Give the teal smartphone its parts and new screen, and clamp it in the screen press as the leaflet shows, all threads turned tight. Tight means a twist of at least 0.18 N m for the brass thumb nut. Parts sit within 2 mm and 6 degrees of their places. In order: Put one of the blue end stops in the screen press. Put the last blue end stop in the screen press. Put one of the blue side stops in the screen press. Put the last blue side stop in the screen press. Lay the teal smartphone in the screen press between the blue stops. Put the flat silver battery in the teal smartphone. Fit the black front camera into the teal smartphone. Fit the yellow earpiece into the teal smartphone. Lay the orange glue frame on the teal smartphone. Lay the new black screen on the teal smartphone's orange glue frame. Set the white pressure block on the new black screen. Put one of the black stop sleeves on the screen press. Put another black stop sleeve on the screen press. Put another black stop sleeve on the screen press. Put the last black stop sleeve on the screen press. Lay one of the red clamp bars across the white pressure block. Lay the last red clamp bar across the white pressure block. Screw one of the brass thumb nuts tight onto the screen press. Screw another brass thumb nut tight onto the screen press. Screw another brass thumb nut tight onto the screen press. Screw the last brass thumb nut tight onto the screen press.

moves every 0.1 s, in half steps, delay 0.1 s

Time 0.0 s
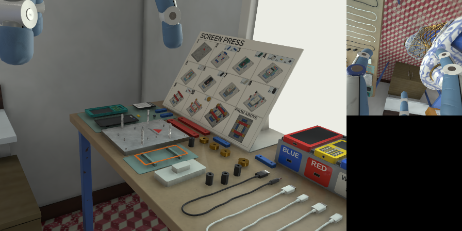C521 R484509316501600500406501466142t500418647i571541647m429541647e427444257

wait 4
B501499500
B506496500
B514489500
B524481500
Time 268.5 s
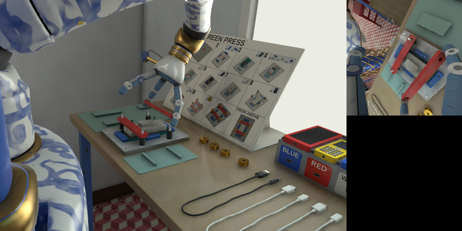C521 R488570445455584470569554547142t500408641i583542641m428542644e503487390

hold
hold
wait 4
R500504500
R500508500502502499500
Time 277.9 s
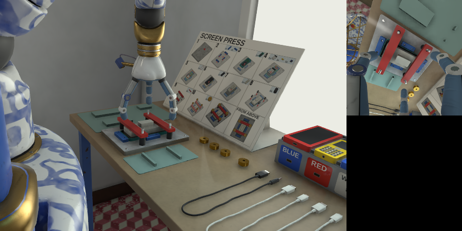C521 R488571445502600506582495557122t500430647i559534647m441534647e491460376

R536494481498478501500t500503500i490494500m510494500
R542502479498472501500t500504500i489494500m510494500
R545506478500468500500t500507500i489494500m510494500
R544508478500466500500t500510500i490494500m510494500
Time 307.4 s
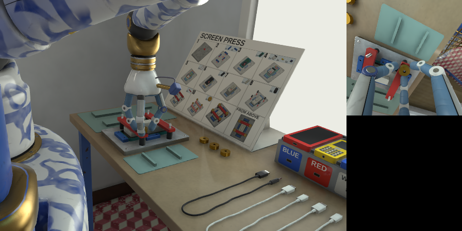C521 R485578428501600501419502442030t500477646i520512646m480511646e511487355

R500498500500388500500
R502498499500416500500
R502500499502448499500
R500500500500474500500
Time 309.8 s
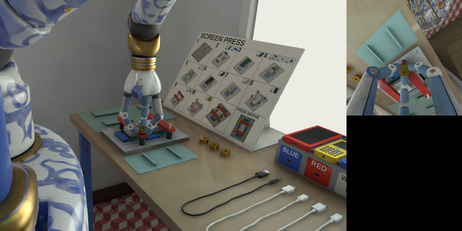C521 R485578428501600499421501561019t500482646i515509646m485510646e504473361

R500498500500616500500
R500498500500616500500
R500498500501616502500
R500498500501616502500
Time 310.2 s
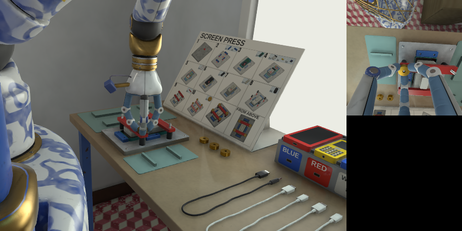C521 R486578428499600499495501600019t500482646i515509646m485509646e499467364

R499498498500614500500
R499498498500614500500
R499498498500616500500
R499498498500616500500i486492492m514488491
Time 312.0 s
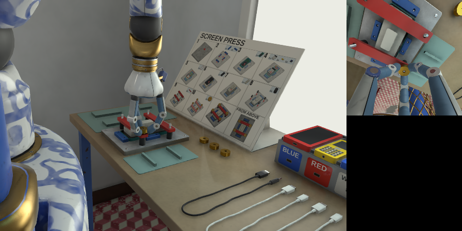C521 R486578428500600503555503417020t500482646i515509646m484509646e481451375

R496500501500490500500t500499500i501500500m499500500
R498500501500482500500t500498500i501500500m499500500
R498500501500462500500t500497500i502500500m498500500
R500500500500440500500i502500499m498501499
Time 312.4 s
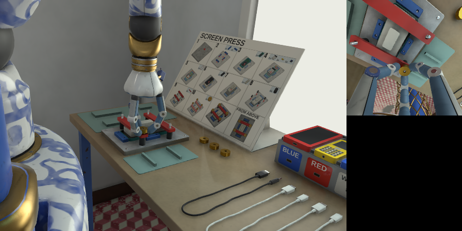C521 R486578428500600503561502421024t500481646i517511647m483511647e482452375

R500500500500416500500
R500500500500396500500m498501500
R502500499500386500500t500499500i501500500
R502500499500384500500
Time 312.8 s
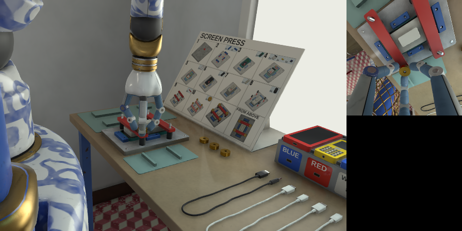C521 R486578428499600502595502469028t500478646i518511646m481512646e488456371

R500498500500382500500t500499500i501500500
R500498500500382500500i501501501
R502500499500384500500t500499501
R500500500500386500500
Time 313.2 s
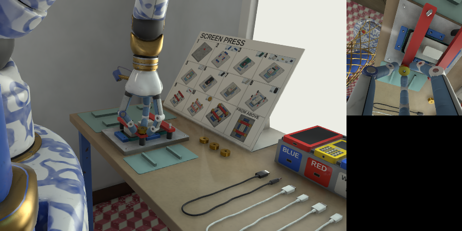C521 R486578428498600501585501553030t500477646i519511646m480512647e495463365

R500500500500384500500
R500500500500384500500
R500500500500384500500
R500500500499384498500
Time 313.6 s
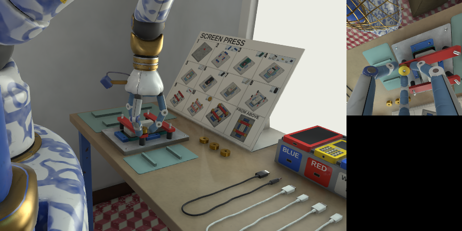C521 R486578428498600499515501599031t500477647i520512647m480512647e501470362

R498500501499384498500
R500500500498384501500e520534490
R500500500498384501500
R500500500500382500500
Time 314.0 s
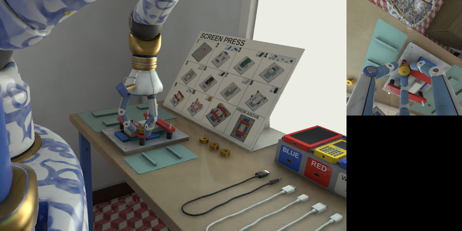C521 R486578428500600499434501576031t500477647i520512647m480512647e506477360

R500500500500384500500
R500500500500384500500
R500500500500384500500
R498500499500384500500e513528488
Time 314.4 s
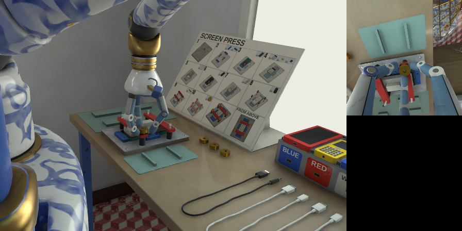C521 R486578428501600500400501499031t500477647i520512647m480512647e509482358

R500500500500384500500
R500500500500384500500
R500500500502384499500e496494495
R499500498502388499500
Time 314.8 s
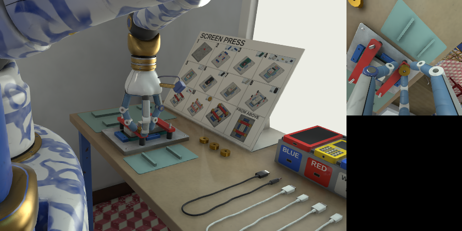C521 R485578428501600501436502423031t500477647i520512647m480512647e511487355

R500498500500416500500
R501500502500448500500
R500500500500476500500
R499500498500492500500
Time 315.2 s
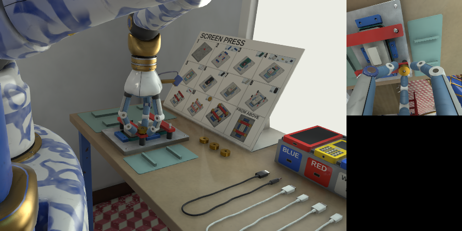C521 R486578428501600503494503400031t500477647i520512647m480512647e511487354

hold
hold
R500500500500504500500t500504500i498498500m502499500
R500500500500506500500t500506500i496497500m504497500
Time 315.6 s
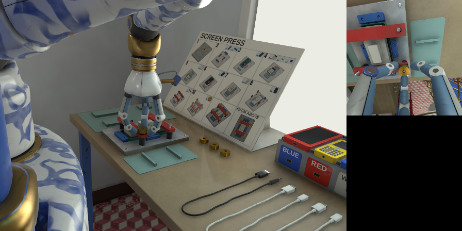C521 R485578428501600503498503400031t500477647i520512647m480512647e511488354

R500498500500508500500t500506500i496497500
R501498502500514500500t500506500i495497500m504497500
R500500500500536500500t500501499i498499500m502499500
R500500500500558500500t500506497i493496497m507496497
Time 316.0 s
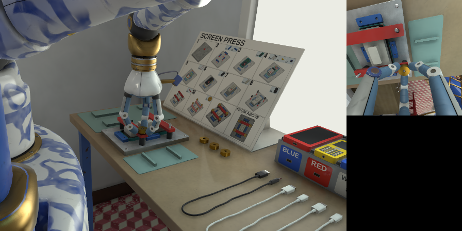C521 R485578428501600503491503400022t500482648i517510647m483510647e511487354

R500500500500584500500t500511495i487493493m512492493e494484508
R500500500500604500500t500515493i483491490m516489490
R500500500500614500500
R498498501500616500500e488476514
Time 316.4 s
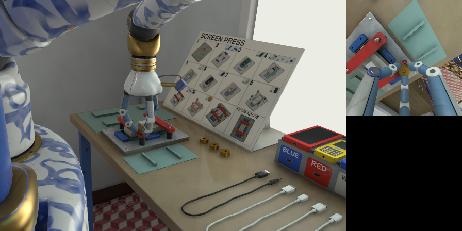C521 R486578428502600502437502422020t500483647i515509647m485510646e509483356

R500498500500616500500
R500498500500616500500
R501498502500616500500
R501498502500616500500
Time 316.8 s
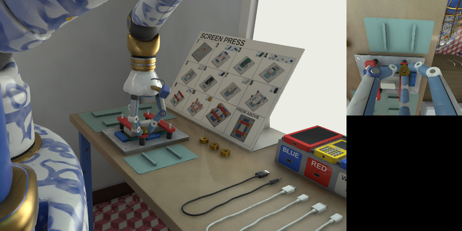C521 R486578428502600500400502497019t500483647i515509646m485510646e506477359

R500498500500616500500m513488492e485476513
R500498500500616500500
R500498500500616500500
R500498500500616500500
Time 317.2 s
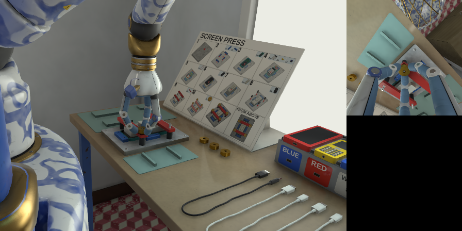C521 R485578428501600499433501574019t500483647i515509646m485510646e503472362

R500498500500616500500
R500498500500616500500
R500498500502616499500
R500498500502616499500
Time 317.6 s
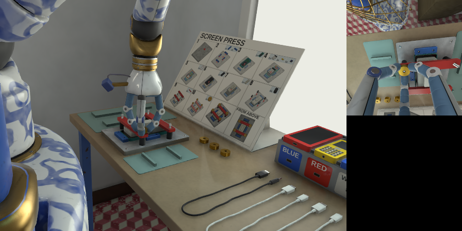C521 R486578428499600498512502599019t500483647i515509646m485510646e498465365

R500498500501616502500m513487491
R500500500501610502500
R500498500500584500500t500511495i486493493m511488493
R500498500500552500500t500509496i488496494m507489495
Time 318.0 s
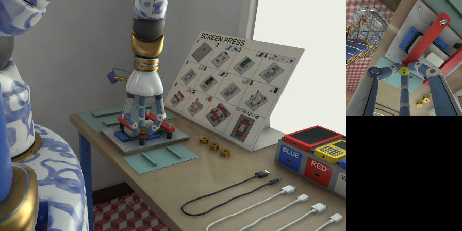C521 R486578428498600501583502556019t500483647i516508646m485510646e491459369

R500500500500526500500t500510495i487496493m508487494
Rt500512494i485495492m509486493
R498498501t500513494i483494492m511485492
Ri482494491
